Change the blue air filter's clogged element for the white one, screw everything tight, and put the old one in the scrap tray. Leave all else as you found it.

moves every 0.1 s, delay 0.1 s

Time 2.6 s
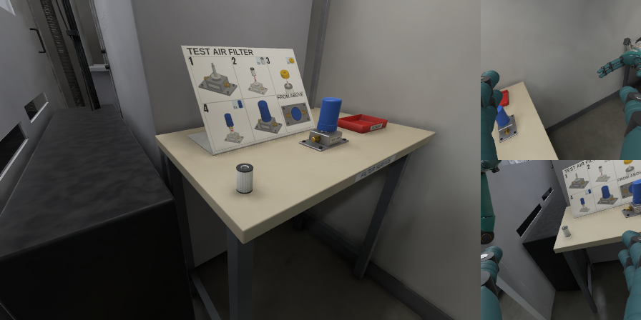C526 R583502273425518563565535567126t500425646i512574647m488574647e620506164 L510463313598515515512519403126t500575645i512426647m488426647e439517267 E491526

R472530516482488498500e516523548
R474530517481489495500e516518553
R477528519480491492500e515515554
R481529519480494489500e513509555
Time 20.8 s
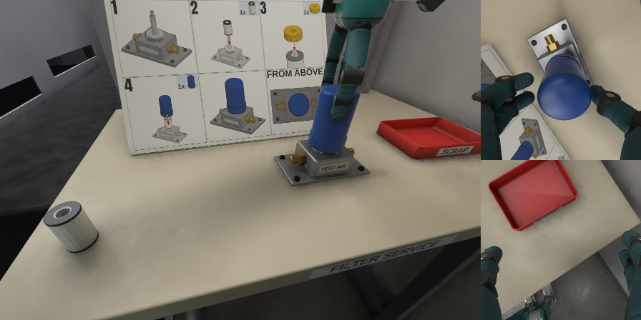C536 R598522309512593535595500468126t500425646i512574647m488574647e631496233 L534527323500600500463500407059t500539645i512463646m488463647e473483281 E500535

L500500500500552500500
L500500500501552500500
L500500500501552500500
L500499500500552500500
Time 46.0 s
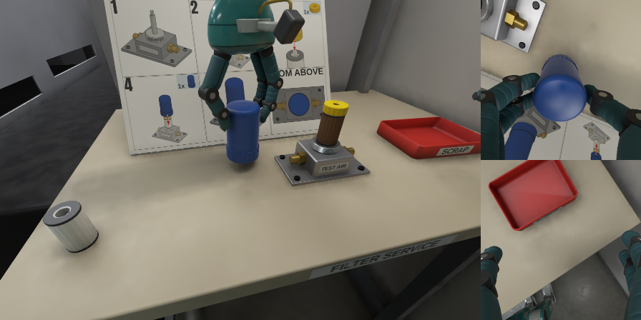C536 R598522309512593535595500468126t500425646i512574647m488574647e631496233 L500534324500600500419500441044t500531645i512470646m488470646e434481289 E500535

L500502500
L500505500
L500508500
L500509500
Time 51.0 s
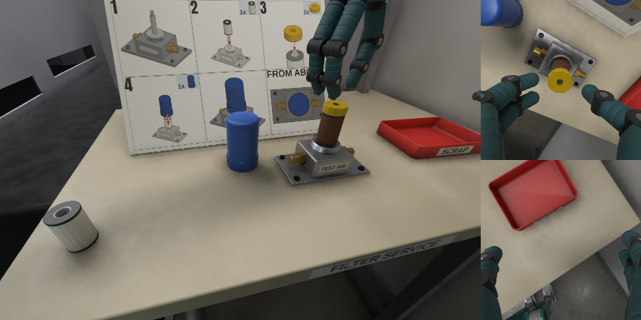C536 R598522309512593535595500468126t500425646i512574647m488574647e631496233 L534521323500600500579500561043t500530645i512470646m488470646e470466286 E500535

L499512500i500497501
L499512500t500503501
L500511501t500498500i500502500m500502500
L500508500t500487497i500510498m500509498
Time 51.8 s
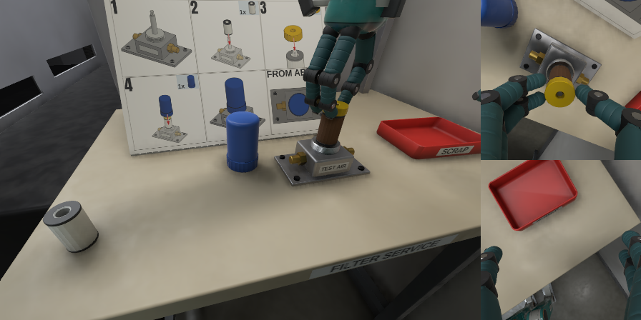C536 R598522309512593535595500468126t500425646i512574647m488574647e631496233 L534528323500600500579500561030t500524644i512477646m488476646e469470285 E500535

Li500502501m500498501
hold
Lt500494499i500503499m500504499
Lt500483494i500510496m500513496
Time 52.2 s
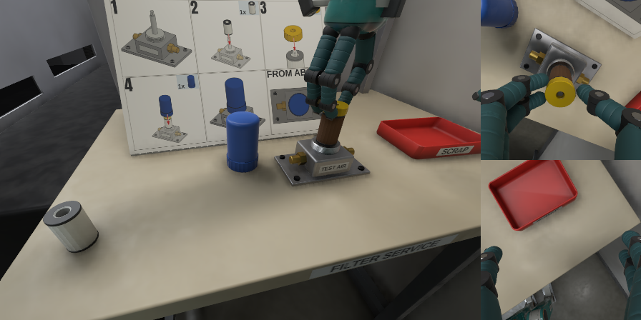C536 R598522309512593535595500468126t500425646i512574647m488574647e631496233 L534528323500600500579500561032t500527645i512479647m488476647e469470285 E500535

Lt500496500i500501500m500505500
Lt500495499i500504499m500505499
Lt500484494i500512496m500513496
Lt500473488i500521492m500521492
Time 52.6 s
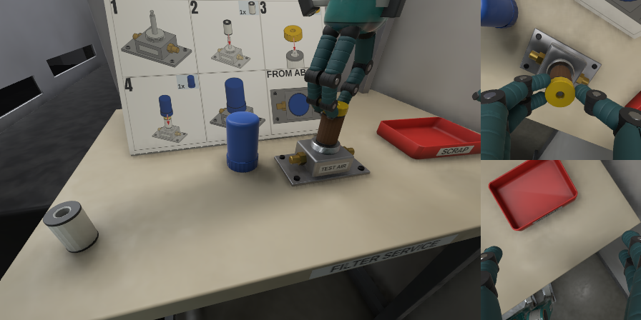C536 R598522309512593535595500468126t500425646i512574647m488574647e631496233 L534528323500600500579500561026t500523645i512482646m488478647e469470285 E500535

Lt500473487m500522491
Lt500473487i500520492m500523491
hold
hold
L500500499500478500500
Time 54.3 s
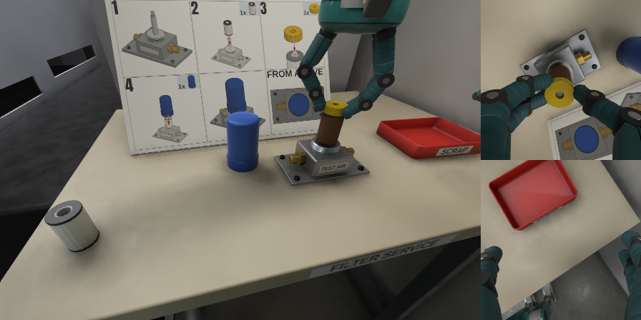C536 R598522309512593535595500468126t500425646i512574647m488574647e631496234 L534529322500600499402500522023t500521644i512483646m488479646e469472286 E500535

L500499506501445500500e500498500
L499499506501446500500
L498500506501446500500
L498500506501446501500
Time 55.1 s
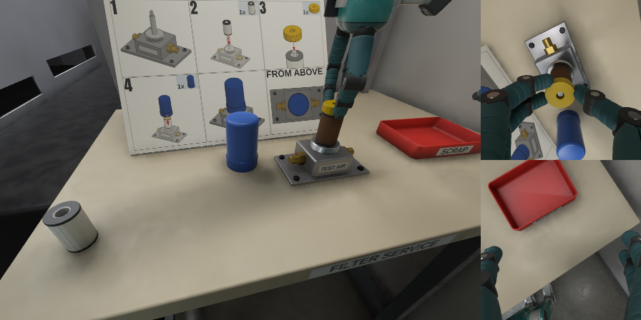C535 R598518310513593535594500466126t500425646i512574647m488574647e630493233 L535525323501600500483500401023t500522645i512484646m488480646e470470288 E500535

L495499504500446501500t500474488i500517493m500521491e500502500
L495499503500446501500e499503500
L496499502500446500500e499503500
L496499502500445500500e499503500
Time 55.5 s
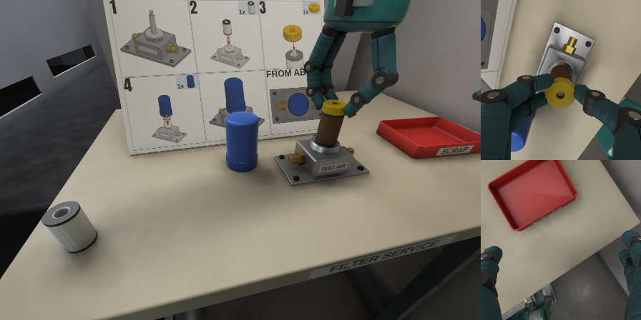C535 R598518310513593535594500466126t500425646i512574647m488574647e630493233 L535525324500600500560500420023t500522645i512484646m488480646e470471287 E500535

L496499501500446501500e499503500
L497499500499447501500e500504500
L497499500499450500500t500480492i500513495m500517494
L498499500500463500500t500493498i500505499m500506499
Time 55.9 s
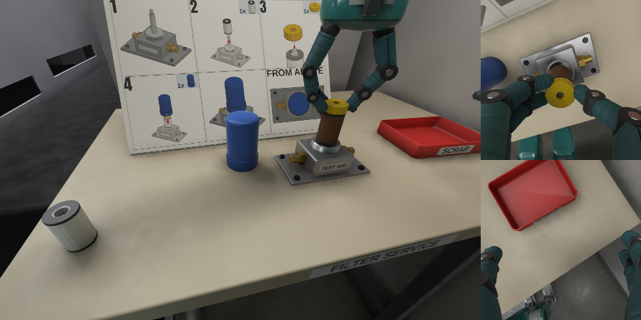C535 R598518310513593535594500466126t500425646i512574647m488574647e630492233 L535524324500600500599500489023t500522645i512484646m488479646e470473287 E500535

L498499500500480500500t500501500i500499500m500499500
L499500500500491500500t500502500i500498500m500498500
Lt500502500i500497500m500497500
Lt500503500i500496500m500496500
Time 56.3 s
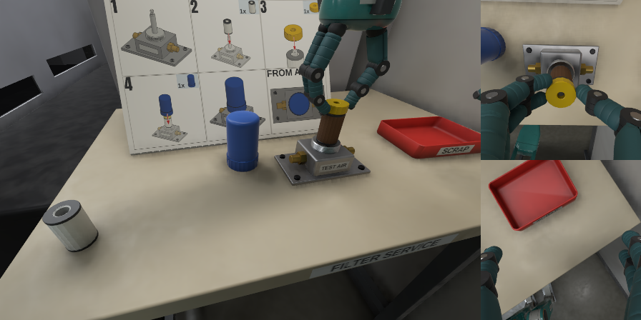C536 R598521309512593535595500468126t500425646i512574647m488574647e631496234 L534528323500600500598500520028t500525645i512482646m488478646e470477284 E500535

Lt500505500i500490500m500496500
Lt500504500i500492500m500496500
L500500500500514500500t500501500
L500500500500535500500
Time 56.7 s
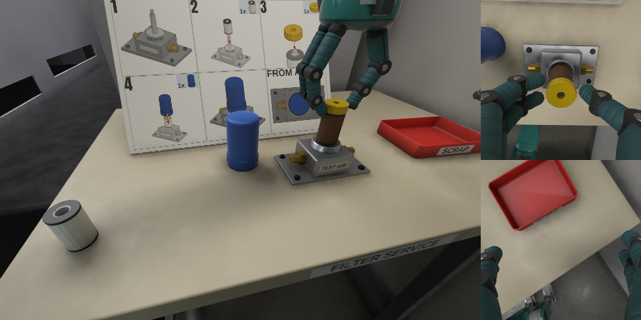C536 R598521309512593535595500468126t500425646i512574647m488574647e631496234 L534528323500600500599500517039t500529645i512474646m488473647e470477284 E500535

L500499500501547500500
L500499500501550500500e498493501
L500500500500551500500
L500500500500551500500
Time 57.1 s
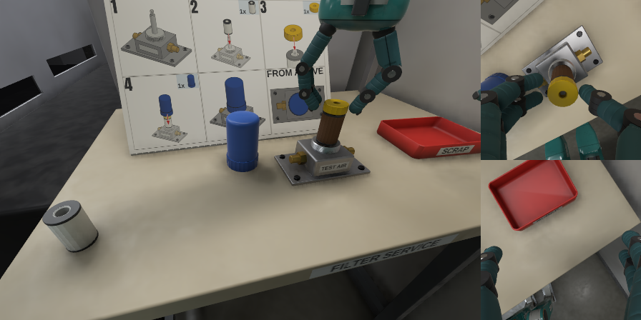C536 R598521309512593535595500468126t500425646i512574647m488574647e631496233 L534528323500600500586500449039t500529645i512473646m488472647e470476285 E500535

L500501499500551500500
L500499500500551500500
L500499501500551500500
L500500500500551500500e499495501
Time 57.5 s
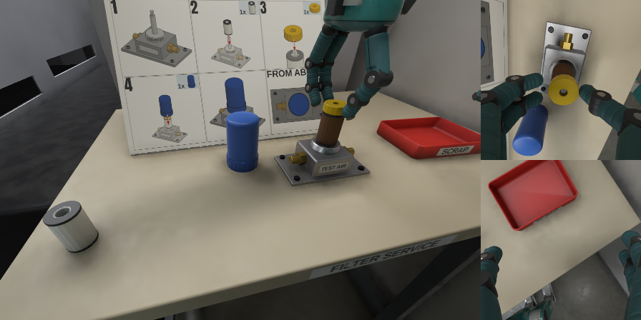C536 R598522309512593535595500468126t500425646i512574647m488574647e631496233 L534528323500600500525500403039t500529645i512473646m488472647e470475285 E500535

L500500500501551500500
L500500500501550500500
L500500500500551500500
L500500500500552500500
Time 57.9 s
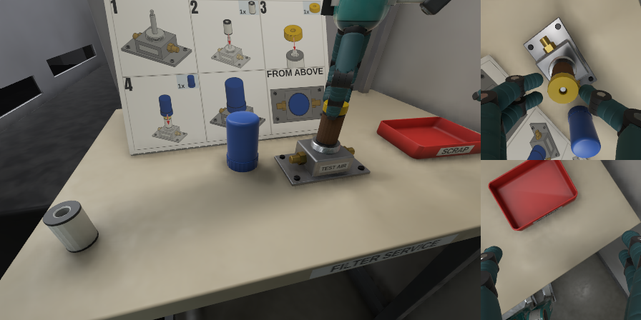C536 R598522309512593535595500468126t500425646i512574647m488574647e631496233 L534528323500600500450500414039t500529645i512473646m488472647e469474285 E500535

L500500500500551500500
L500500500500550500500e500494500
L500500500500551500500
L500500500501551500500
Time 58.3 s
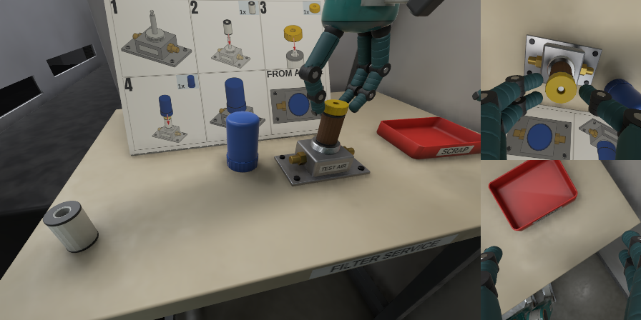C536 R598522309512593535595500468126t500425646i512574647m488574647e631496233 L534528323500600500403500474039t500529645i512473646m488472647e469472285 E500535

L500501499500551500500
L500500500500551501500m500501500
L500499500501551500500t500498500i500501500m500502500
L500500500500551500500t500492498i500505499m500506498
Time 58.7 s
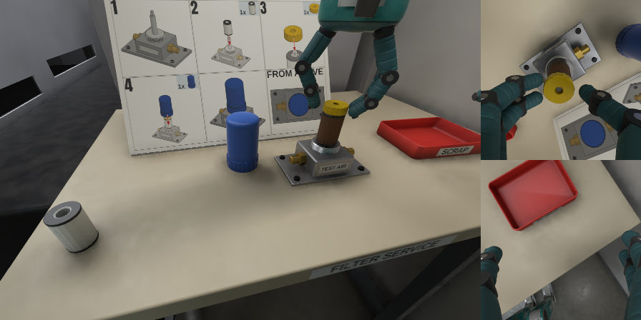C536 R598522309512593535595500468126t500425646i512574647m488574647e631496233 L534528323500600500413500550039t500529645i512473646m488473647e470472285 E500535

L499500500500550500500t500496500i500504500m500505500e500496501
L500500500500551500500t500496501i500504501
L500500500500538500500t500498501i500503501m500503501
L500500500500517500500t500496500i500504500m500498500
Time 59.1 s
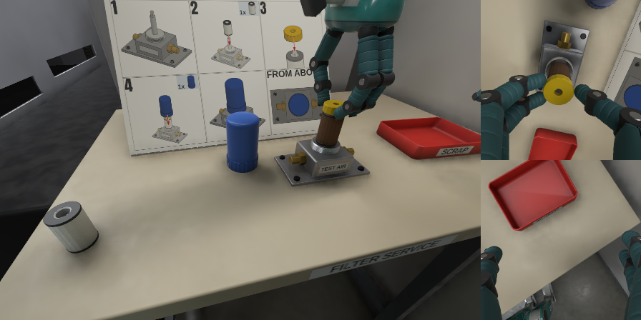C536 R598522309512593535595500468126t500425646i512574647m488574647e631496233 L534528323500600500471500596030t500523645i512477647m488477647e469471285 E500535

Lt500497499i500502499m500503499
Lt500491497i500507498m500508498
Lt500489496i500508497m500510497
L500500501501487500500
L500500501500466500500i500508498m500510498
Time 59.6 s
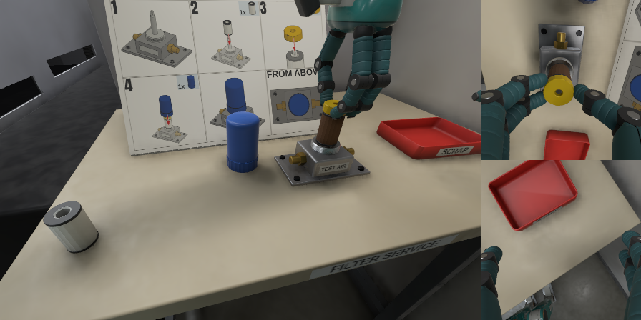C536 R598522309512593535595500468126t500425646i512574647m488574647e631496233 L534528322500600500475500597026t500521645i512478646m488477646e469471285 E500535

L500499501500453500500t500489496i500509497m500511497
L500499501500449500500t500488496i500510497m500512497e500499501
L500500501500449500500t500486495i500512497m500513496
L500499501500449500500t500485495m500513496
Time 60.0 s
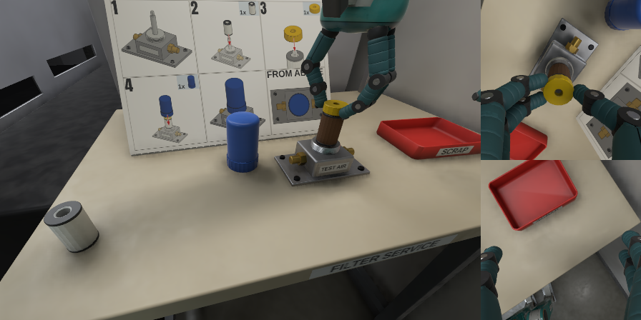C536 R598522309512593535595500468126t500425646i512574647m488574647e631496233 L534528322500600500420500560026t500521645i512478646m488478646e469472286 E500535

L501499502500449500500
L501500502500449500500i500512496
L500500502500448500500e500499500
L500499502500449500500
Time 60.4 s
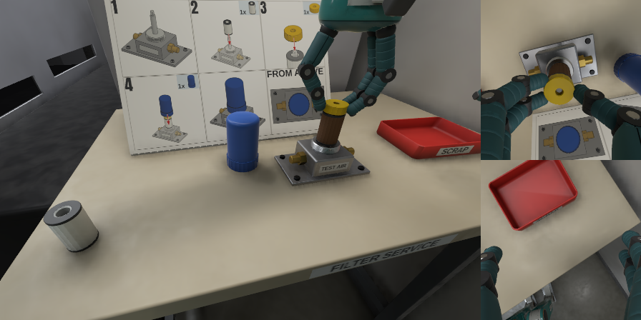C536 R598522309512593535595500468126t500425646i512574647m488574647e631496234 L534528322500600500400500497025t500521645i512479646m488479646e469472285 E500535

L500499503500449500500
L500500503501449500500
L500500503501449500500
L500499503500449500500
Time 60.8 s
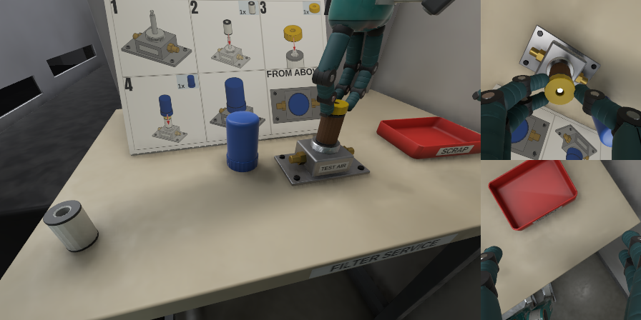C536 R598522309512593535595500468126t500425646i512574647m488574647e631496234 L534528322500600500438500422025t500522645i512480646m488480646e470473285 E500535

L499499503500449500500e500500500
L499500503501449500500t500483494i500509497m500510497
L499500504501449500500
L499499504500449500500
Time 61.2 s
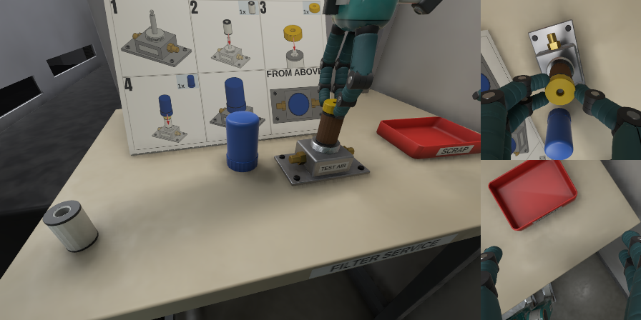C536 R598522309512593535595500468126t500425646i512574647m488574647e631496234 L534528322500600500500500400025t500522646i512480646m488480646e470474285 E500535

L498499504500448500500
L498500503501448500500e498500500
L498499503501449500500
L498499503500449500500
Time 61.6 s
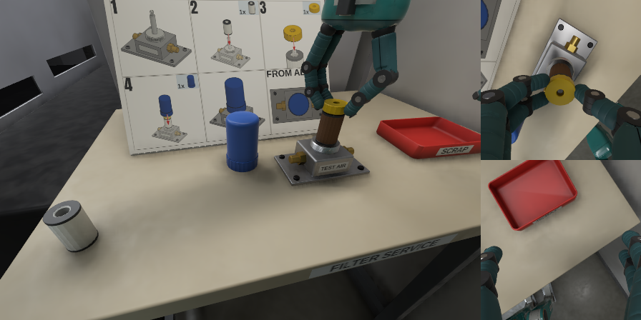C536 R598521309512593535595500468126t500425646i512574647m488574647e631496233 L534528322500600500576500435025t500522646i512480646m488480646e470475285 E500535

L498500503500449500500
L498499503500449501500m500509497
L498499503500459501500t500492498i500504499m500505499
L498500503501474500500t500501500i500499500m500501500
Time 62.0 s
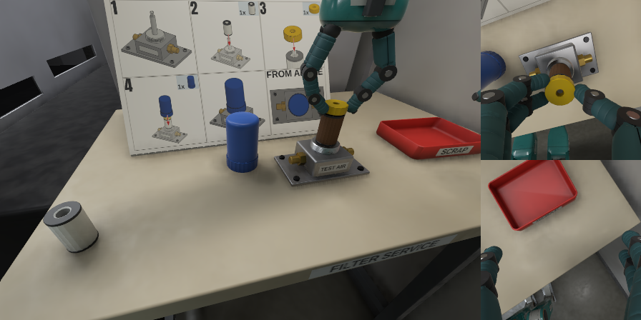C536 R598522309512593535595500468126t500425646i512574647m488574647e631496233 L534528322500600499600500496025t500522646i512480646m488480646e471477284 E500535

L498500502501486500500t500502500i500498500m500499500
Lt500503500i500497500m500498500
Lt500503500i500496500m500496500
Lt500504500i500495500m500494500
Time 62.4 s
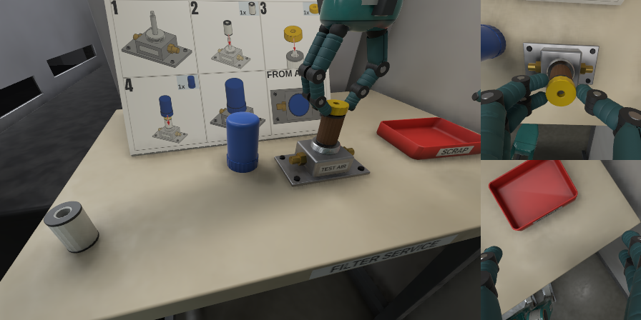C536 R598522309512593535595500468126t500425646i512574647m488574647e631496233 L534528323500600500598500521030t500525646i512478646m488478647e471478284 E500535

Li500496500
L500499500500506500500m500497500
L500499500500526500500e499495502
L500500500500544500500
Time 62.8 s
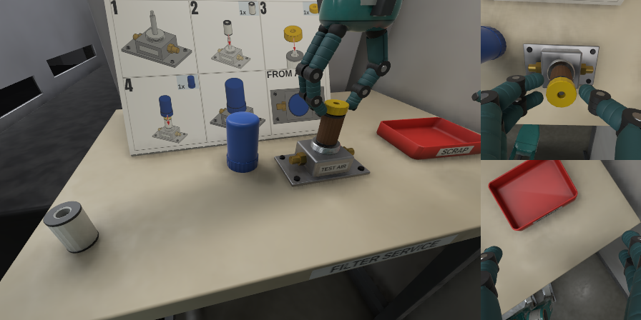C536 R598522309512593535595500468126t500425646i512574647m488574647e631496233 L534528323500600500598500518039t500529646i512474646m488473647e471478284 E500535

L500500500500550500500
L500500500500551500500
L500500500500551500500i500499501
L500500500500551500500e499494501
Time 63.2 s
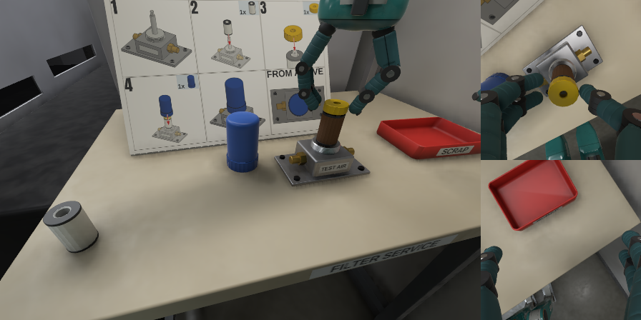C536 R598522309512593535595500468126t500425646i512574647m488574647e631496233 L534528323500600500586500448039t500529646i512473646m488472647e470476284 E500535

L500500500500551500500i500499500
L500499500501551500500
L500500500500550500500
L500500500500551500500
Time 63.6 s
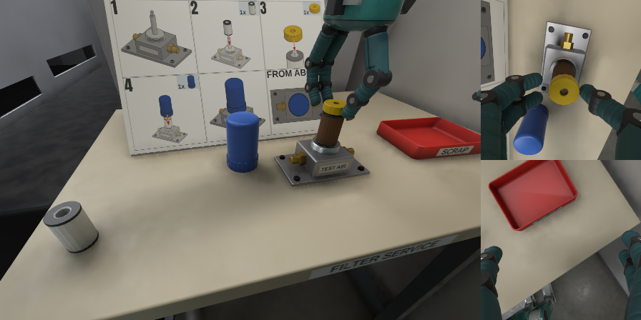C536 R598522309512593535595500468126t500425646i512574647m488574647e631496233 L534528323500600500524500403040t500529646i512472647m488472647e470474285 E500535

L500500500500551500500
L500500500500551500500e499495501
L500500500500551500500
L500500500500551500500
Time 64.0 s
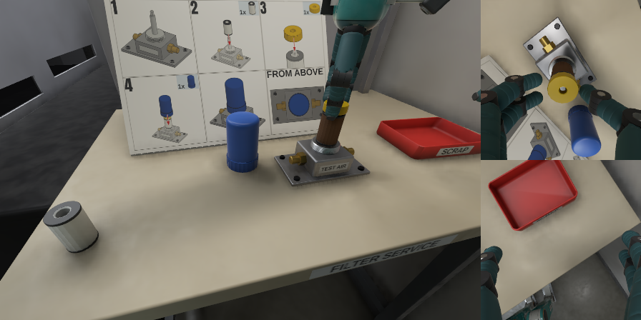C536 R598522309512593535595500468126t500425646i512574647m488574647e631496233 L534528323500600500449500414040t500529646i512472646m488472647e470473285 E500535

L500500500500551500500
L500500500501551500500
L500500500501551500500
L500500500500551500500e500495501
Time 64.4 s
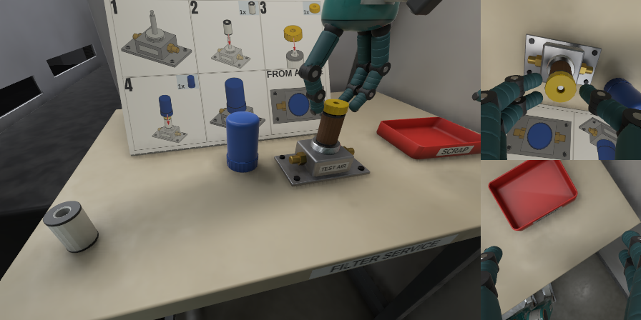C536 R598522309512593535595500468126t500425646i512574647m488574647e631496233 L534528323500600500403500475040t500529646i512472646m488472647e469472285 E500535

L500500500500551500500
L500500500500551500500t500498499m500501500
L500500500500551500500t500493498i500504499m500504499
L500500500500552500500t500494500i500505500m500505500
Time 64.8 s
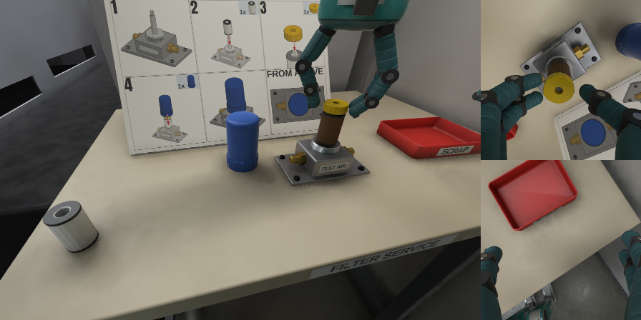C536 R598522309512593535595500468126t500425646i512574647m488574647e631496233 L534528323500600500414500550040t500529646i512472646m488472647e469471286 E500535

L500500500500551500500i500506500m500505500
L500500500500545500500t500496500m500504500
L500500500501525500500t500499500i500501500m500501500
Lt500495498i500503499m500504499
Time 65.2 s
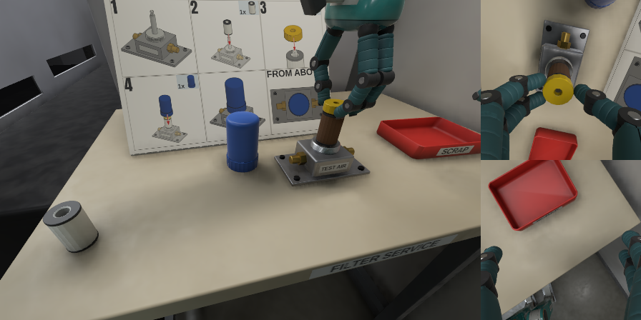C536 R598522309512593535595500468126t500425646i512574647m488574647e631496233 L534528323500600500471501596029t500523646i512477647m488477647e469471285 E500535

L499500500500501501500t500489496i500508497m500509497
Lt500485494i500511496m500512496
hold
L499499500500493500500t500486495i500511497m500512496e499496501
